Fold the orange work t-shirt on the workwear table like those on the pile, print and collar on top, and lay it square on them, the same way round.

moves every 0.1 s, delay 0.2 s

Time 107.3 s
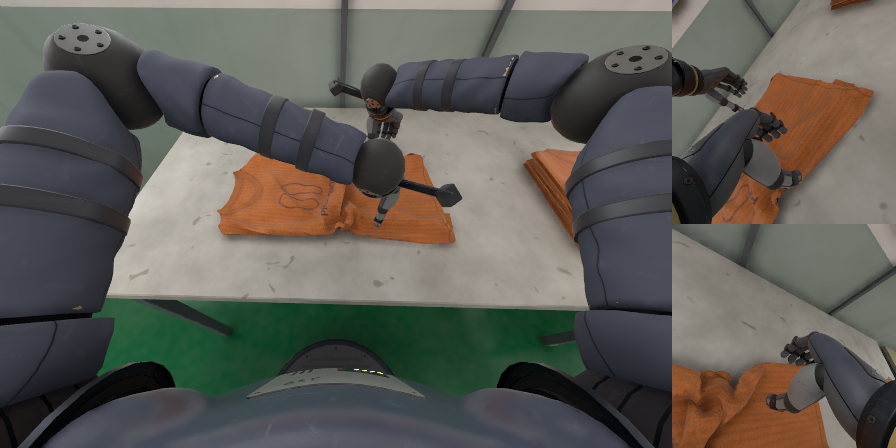C555 R531601391500600500544500590063t515508625i521585625m504586625r487586622l472588610e579533315 L530601330499600500456499410063t515492624i521415625m504414625r487414622l473414610e442530317 E500555

R522502501500512500500 L524501504500512500500
R522503501500512500500 L524503504500512500500
R522504501500512500500 L524504504500511500500
R521504501500511500500 L523504504500511500500e513515502
R520505501499511500500 L523505503500511499500e512522503
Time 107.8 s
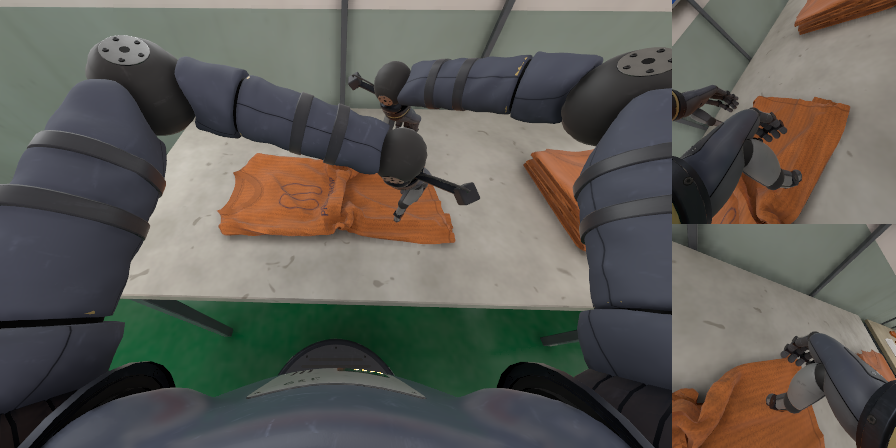C555 R543602391499600499563501578063t515508625i521585625m504586625r487586622l472588610e582534314 L543602332499600499437499422063t515492624i521415625m504414625r487414622l473415610e450533317 E500555

R520507501499511499500 L523506504500511499500e512526503
R519508501500511499500 L522507504500511500500e513528502
R519508501500511500500 L521508504500511500500e515529501
R519508501500510500500 L521509503500510500500e515528499
R518509501500509500500e501506500 L520509503500509499500e515526497
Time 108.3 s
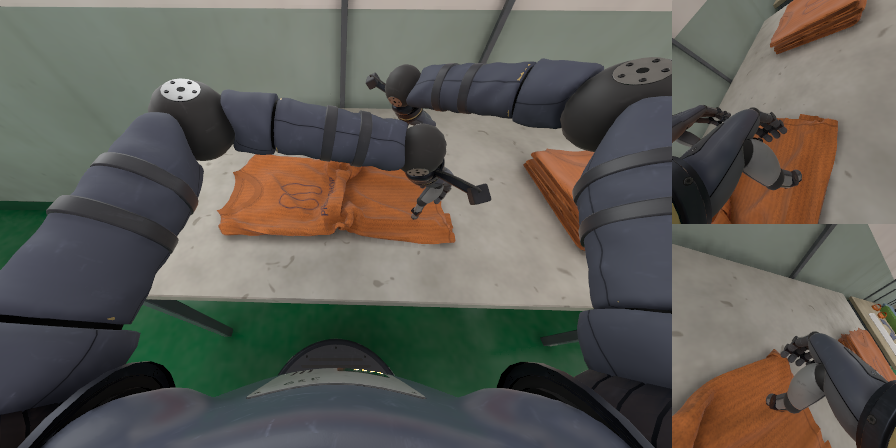C555 R554605392499600499578501563063t515508625i521585625m504586625r487586622l472588610e583536314 L556605334499600499422498437063t515492624i521415625m504414625r487414622l473415610e457544319 E500555

R516509500500509500500e501508500 L519510503500509499500e515524495
R515506501500509500500 L517508504501509500500e516515496
R513509500500508500500 L516509502501508500500e515512495
R513509501500507500500 L515508502500507500500e515509495
R511508501500506500500 L513508503500506500500
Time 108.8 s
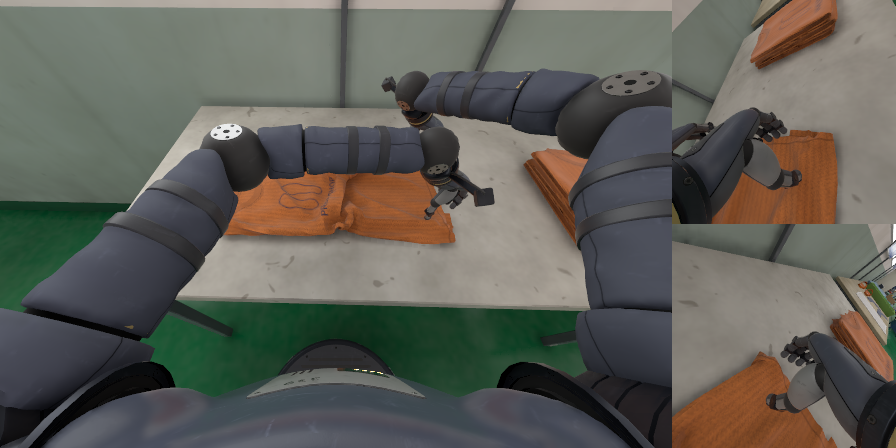C555 R564609392499600499588502548063t515508625i521585625m504586625r487586622l472588610e584539314 L567609336498600499412498452063t515492624i521415625m504414625r487414622l473415610e466557317 E500555

R509507500500505500500 L511508502500505500500
R505504500500503500500 L507503501500503499500
hold
hold
R499499500
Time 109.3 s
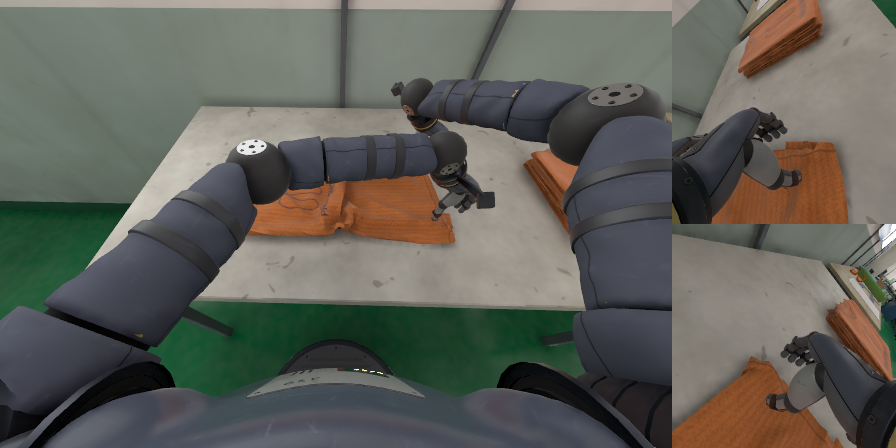C555 R569614392498600499592502538063t515508625i521585625m504586625r487586622l472588610e584542314 L573614337498600499408498462063t515492624i521415625m504414625r487414622l473415610e472561315 E500555

L500500500
hold
R501502498500501500500 L502502499500501501500
R502506493500503501500 L504506496500503502500
R502509492500504501500 L505510496499504502500
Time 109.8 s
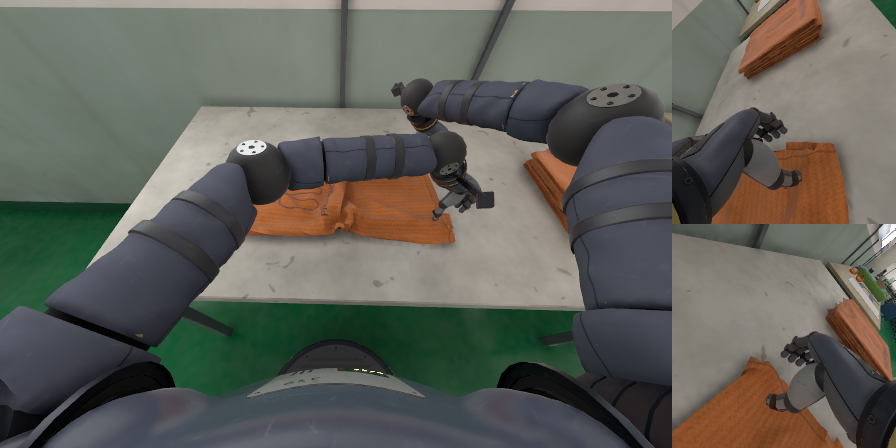C555 R569614393498600499592502538063t515508625i521585625m504586625r487586622l472588610e584542315 L573614337499600499408499462063t515492624i521415625m504414625r487414622l473415610e472561315 E500555

R501510496 L503511498
R500510499 L500510500
R499508500 L499508500
R499507500 L499507500
R500506500 L500506500
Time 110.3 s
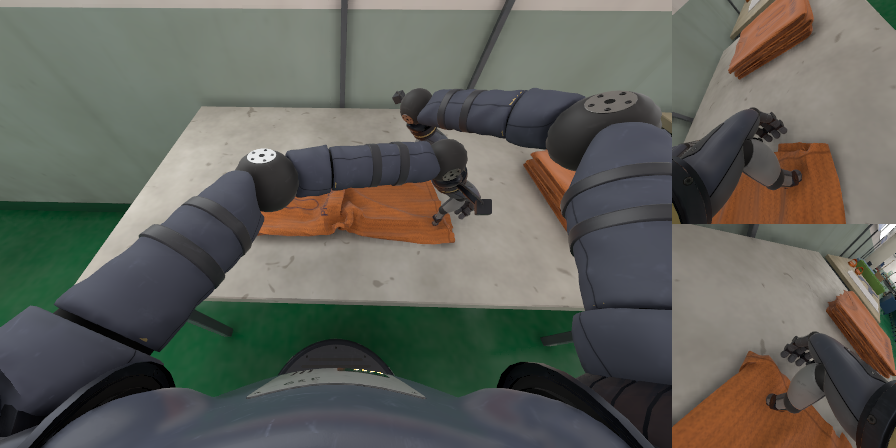C555 R570619390497600499594503534063t515508625i521585625m504586625r487586622l473588610e585544314 L575619336497600498406496465063t515492624i521415625m504414625r487414622l473415610e475564313 E500555

R501504500 L500504500
R500502500 L500503500
R500502500 L500502499
hold
L500501500
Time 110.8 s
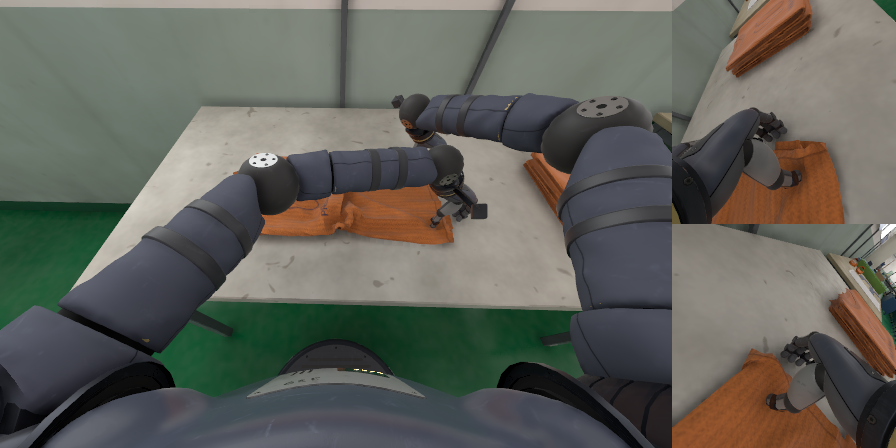C555 R570621390497600499594503535063t515508625i521585625m504586625r487586622l472588610e585546315 L575621336497600499406496465063t515492624i521415625m504414625r487414622l473415610e475565313 E500555

hold
R500501500 L500501500t500499500
hold
Rt499500499
hold
Lt501499500
hold
R499500500t500507500i500495500m500495500r500495500l500497500 Lt501495500i500506500m500505500r500505500l499499499
R498500500 L499501499l499499499
R498500499t500506501i500495500m500495500r500495500l500497500 L497501499t500495500i500505500m500505500r500505500
R498500499t500505501i500495500m500495500r500495500l500497499 L497501499t500495500i500505500m500505500r500505500l500498498
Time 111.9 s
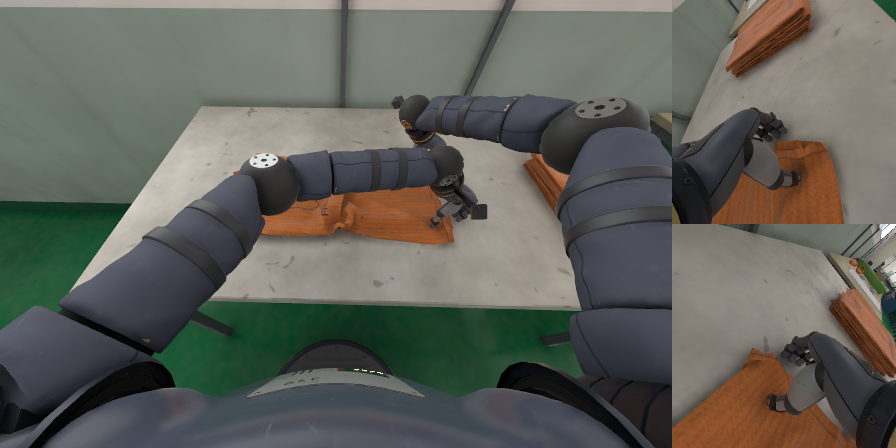C555 R570621390497600499594503535061t515509624i521584625m504585625r487585622l473587610e584546315 L575621336497600499406496465062t515492624i521416625m504415625r487415622l473415610e475566313 E500555

R498500499t500504500i500495500m500495500r500495500l500497500 L497501499t501495500i500505500m500505500r500505500l500497498
R497501499t500504500i500495500m500495500r500495500l500496500 L497501500t501495500i500505500m500505500r500505500l499495498
R497501499t500504500i500495500m500495500r500495500l500495500 L497501500t501495500i500505500m500505500r500505500l499492498
R497501499t500504500i500495500m500495500r500494500 L497501500i500505500m500505500r500505500
R497501499t500504500i500495500m500495500r500494500l500496500 L497501499t501496500i500504500m500505500r500505500
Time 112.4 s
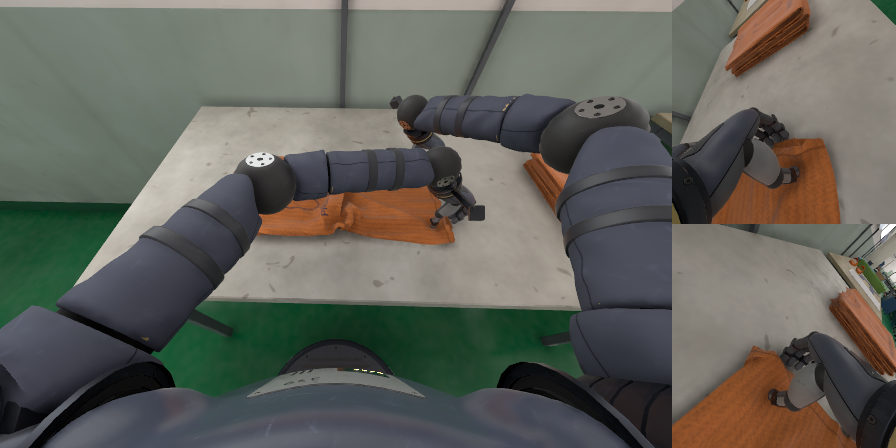C555 R568621390497600499594503534046t515515624i521576625m504576625r487576622l473582609e584546315 L573621336496600499406496465047t514486624i521425625m504423625r487423622l474417611e474566314 E500555

Rt500504500i500495500m500495500r500494500l500495500 L497501499t501496500i500504500m500505500r500505500
R498501500t500504500i500495500m500495500r500494500 L497501500t501496500i500504500m500505500r500505500
R497501499t500505500i500495500m500495500r500494500l500496500 L497501500t501496500i500504500m500505500r500505500
R497501499t500505500i500495500m500495500r500494500l500495500 L497501500t501496500i500505500m500505500r500505500
R498501499t500505500i500495500m500495500r500494500 L497501500i500505500m500505500r500505500
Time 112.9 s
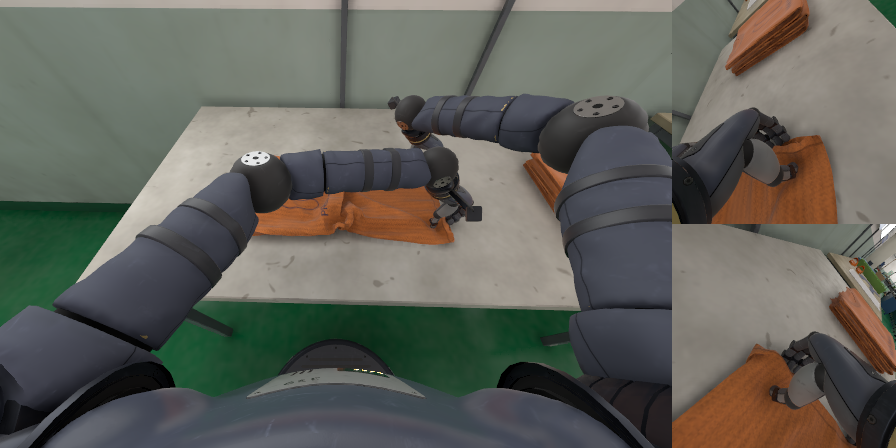C555 R567621389497600499594503535032t515521624i521568625m504568625r487567622l473574609e584546315 L572621335496600499406496465034t514480624i521432625m504431625r488431622l473410609e472566314 E500555

R498501499t500505500i500495500m500495500r500494500l500495500 L497501500t500497500i500505500m500505500r500505500
R498501500t500505500i500495500m500495500r500494500l500495500 L497502499t500497500i500505500m500505500r500505500
R497501500t499505500i500494500m500495500r500494500l500495500 L497502499t500497501i500505500m500505500r500506500
R498501499t500506500i500494500m500495500r500494500l500495500 L497501500t501497501i500505500m500506500r500506500
R498501499t500506500i500494500m500494500r500494499l500495500 L497501500t501497501i500506500m500506500r500506500
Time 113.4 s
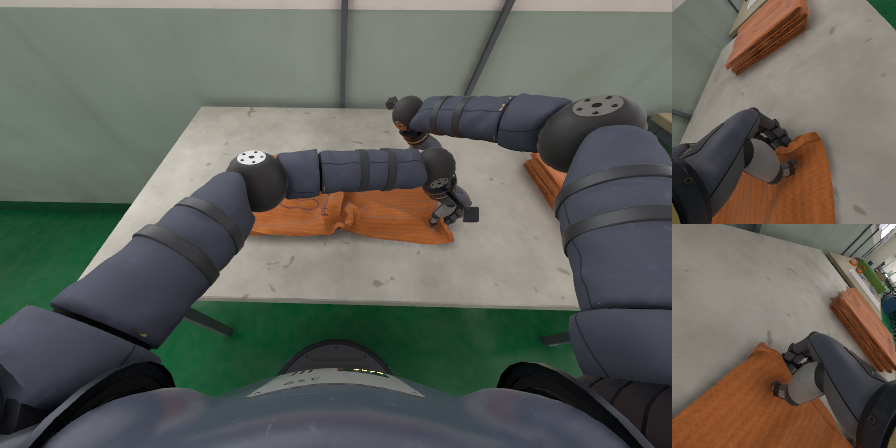C555 R565621389497600499594503535018t515528625i521561626m504560625r487558622l472567609e583546315 L570621335497600499406496465022t514475624i521438626m504438626r488438622l472410609e470566315 E500555

R498501500t500506500i500493500m500494500r500494499l500495500 L497502500t501495500i500506500m500506500r500506500e496507500
R498501500t500507499i500493499m500494499r500495500l500494500 L497502500t501495500i500506500m500506500r500506499e497508500
R498502499t500507499i500492498m500494499l500494500 L496502500t501494499i500507499m500506499r500506499e496507500
R497502499t500504499i499494498l500494500 L496502499i500507498m500507499r500506499e497502501
R497502499t500510497i499493497m501497498l500493500 L496502499t500495500i500506498e497501501
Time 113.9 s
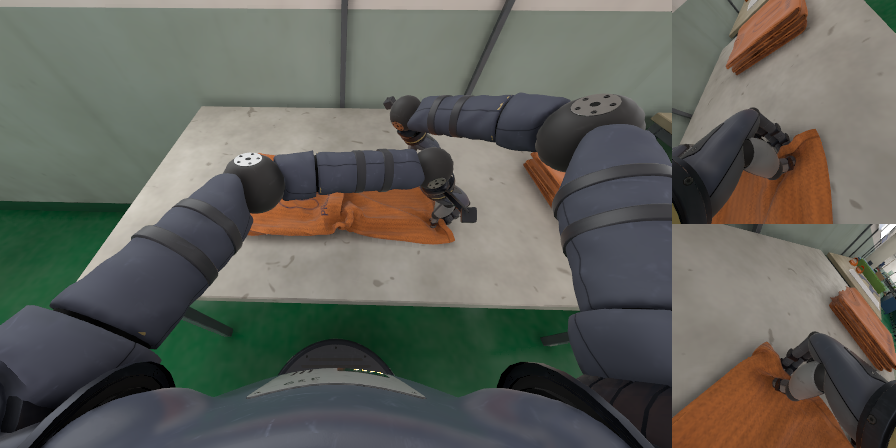C555 R564621389497600499594503535005t515533625i522554627m504553626r487549622l472558609e583545316 L569621334497600499406496465009t514470625i521446626m504446626r488447622l472410609e469567315 E500555

R497502499t501517495i498489496m501495497 Lr500503500
Rt502521493i498487495m501494497 Lt501495500
Lt501493498i499504499m500505498
Ri499486495 Lt502486495i499508497m501507497
Lt503481493i498511496m501509496
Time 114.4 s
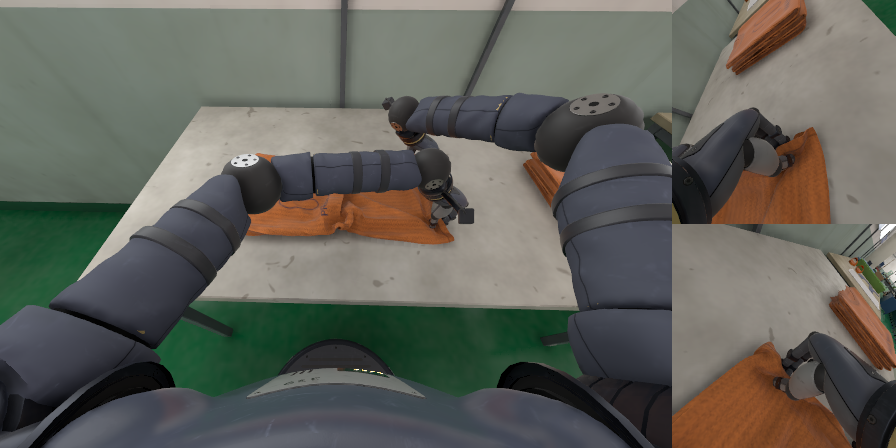C555 R563621388497600499594503534003t515535625i521553626m504553626r487548622l472550610e582545316 L568621334497600499406497466002t514467625i522450625m504450627r487452622l472410609e468568315 E500555

Rt502520493 Lm501508496
hold
hold
Li500510496
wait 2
Lt502481493
hold
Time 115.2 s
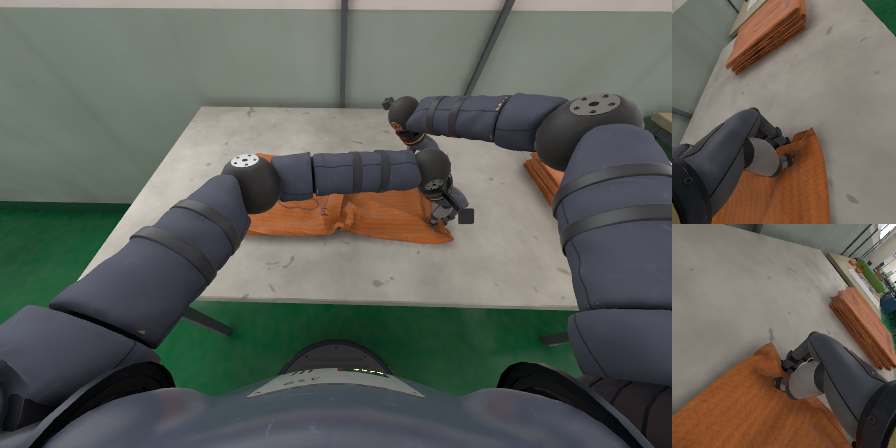C555 R563621388497600499594503534003t515535625i521552626m504553626r487548622l472549609e582545316 L568621334497600499406497466000t515466625i522451625m503451627r487452622l472410609e467568315 E500555

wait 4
R498500500 L498501501
R498496500e499495500 L498497501e500495500
R499491500e499490500 L499492501e500490500
R500486500i499487495m501492496e500486500 L499487500e500486500
R500483499e500483500 L500482499e500483500
R500479500e500479500 L500478500e500479500
R500476500e500477500 L500476500e500477500
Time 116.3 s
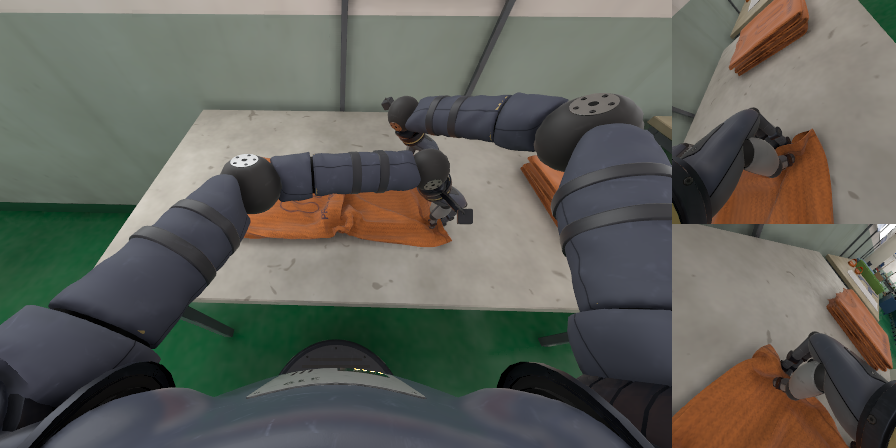C555 R563621388497600499594503535003t515534625i521552626m504553627r487548622l472549609e582547315 L568621334497600498406496465000t515466624i522451625m503451626r487453622l472410609e467569315 E500555

R500472500e501474499 L500472500e500475500
R500474499e501476500 L500474500e500476500
R500476499e500477500 L500477500e500477500
R500479500e500479500 L500479500e500478500
R500479501e500479500 L500479500e500479500
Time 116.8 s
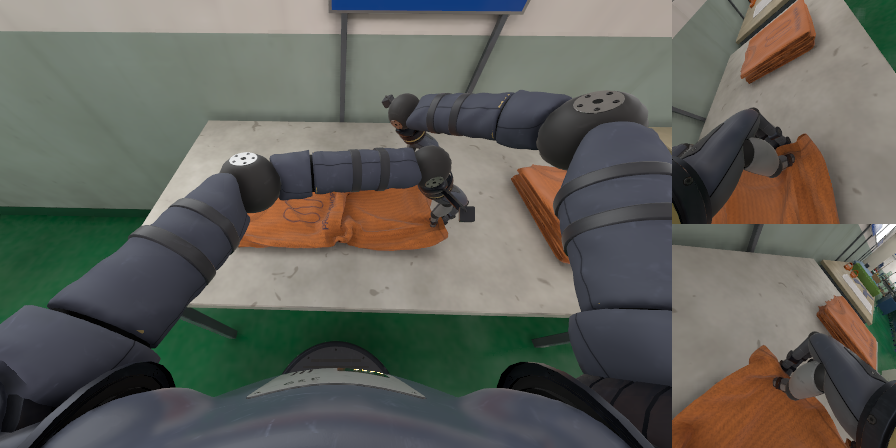C555 R563620388497600499594503535003t515534625i521552626m504553627r487548622l472549609e582546315 L568620334497600499406496465000t515466624i522451625m503451626r487453622l472410609e467568316 E500555

R500479500e500479500 L500479499e500479500
R500478500e500478500 L500478499e500479500
R500477499e500478500 L500477500e500478500
R500479500e500479500 L500479500e500479500
R500479500e500479500 L500479500e500479500
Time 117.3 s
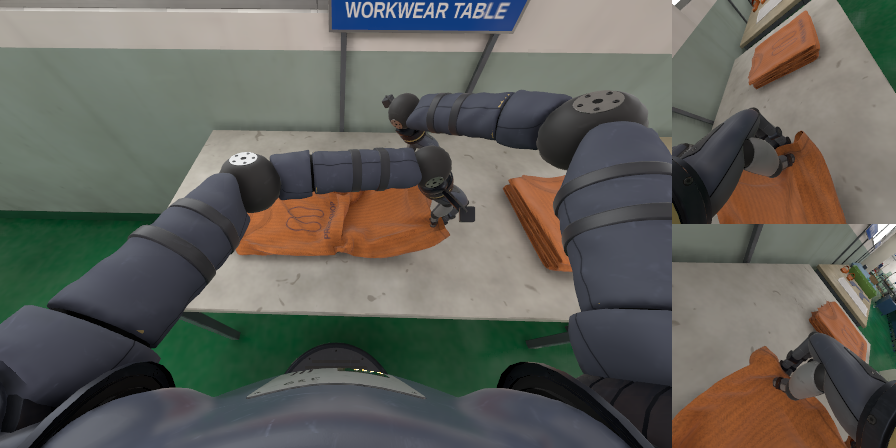C555 R563619388497600499594503535003t515534625i521552626m504553627r487548622l472549609e582546315 L568620334497600499406496465000t515466624i522451625m503451626r487453622l472410609e467568315 E500555

R500480500e500479500 L500480500e500479500
R500480500e500480500 L500480500e500479500
R500479499e500480500 L500479499e500480500
R500481499e500481500 L500481499e500481500
R500481500e500481500 L499480500e500481500
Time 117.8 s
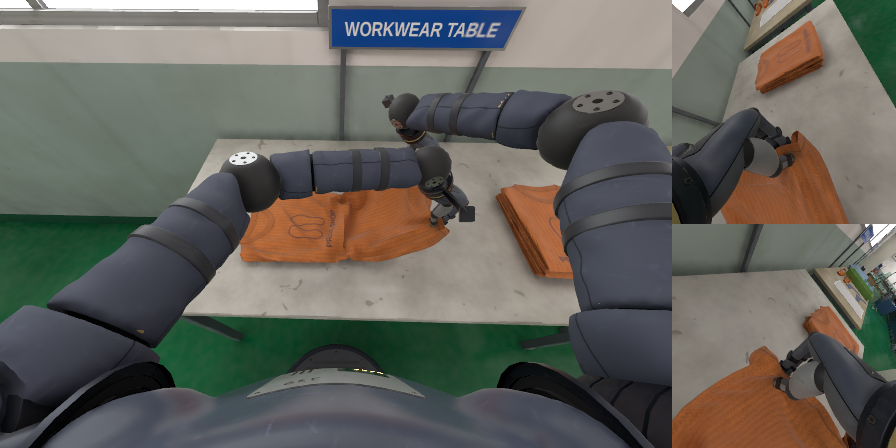C555 R563620388497600499594503535003t515534625i521552626m504553627r487548622l472549609e582546315 L568620334497600499406496465000t515466624i522451625m503451626r487453622l472410609e467568315 E500555

R500479500e500479500 L499479500e500479500
R499478500e500478500 L500478500e500478500
R500479500e500478500 L500479500e501479500
R500478500e500478500 L500478499e501478500
R500477500e500477500 L500478499e500478500
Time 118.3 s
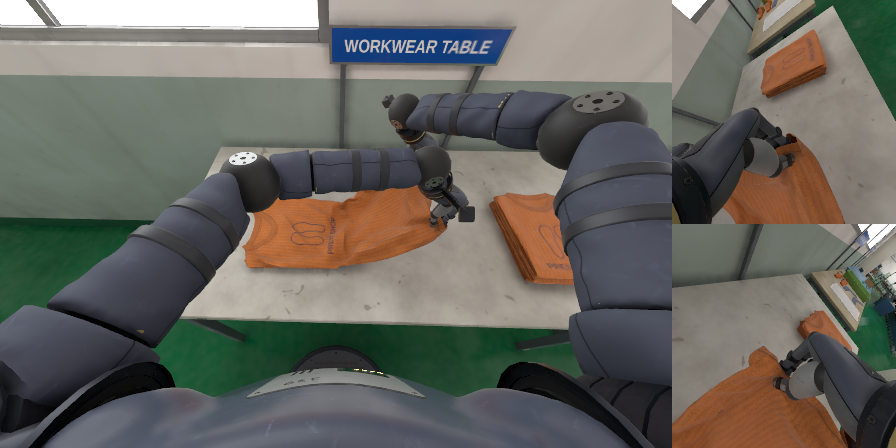C555 R563620388497600499594503535003t515534625i521552626m504553627r487548622l472549609e582546315 L568620334497600499406496465000t515466624i522451625m503451626r487453622l472410609e467568315 E500555

R500476499e500477500 L500477500e500477500
R500478499e500478500 L500478500e500478500
R500479500e500480500 L500479500e501479500
R500479500e500480500 L500479500e500479500
R500480500e500480500 L500480500e500480500
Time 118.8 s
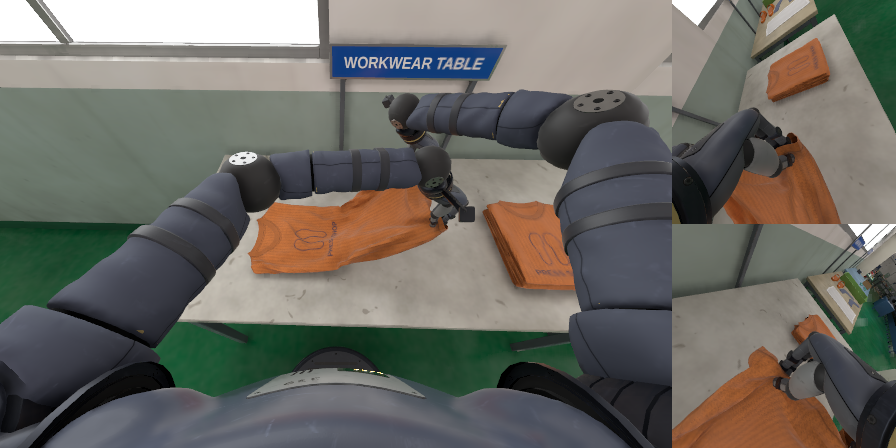C555 R563620388497600499594503535003t515534625i521551626m504553627r487548622l472549609e582545315 L568620334497600499406496465000t515466624i522451625m503451626r487453622l472410609e467568315 E500555

R500482500e499481500 L500482499e500481500
R500486500e499484501 L500486499e501484499
R499490499e499488500 L500490500e501489499
R499495499 L500495500
hold
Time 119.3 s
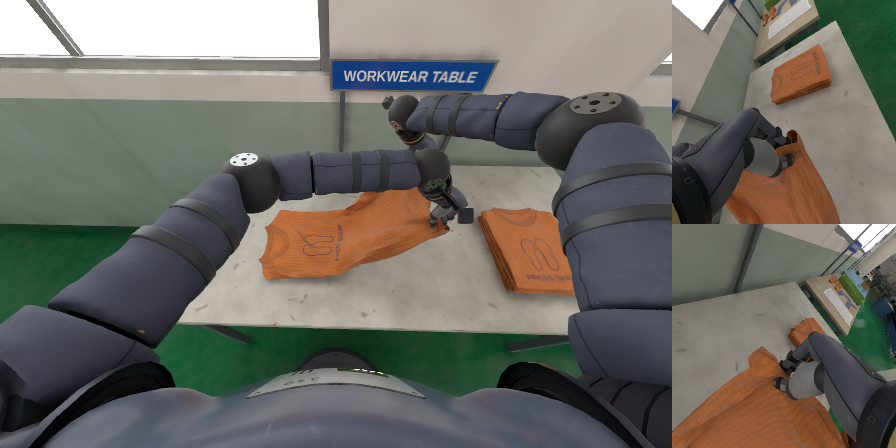C555 R563621388497600499594503534003t515534625i521551626m504553626r487548622l472549609e582546315 L568621334497600498406496465000t515466624i522451625m503451626r487453622l472410609e467568315 E500555

hold
hold
hold
hold
hold
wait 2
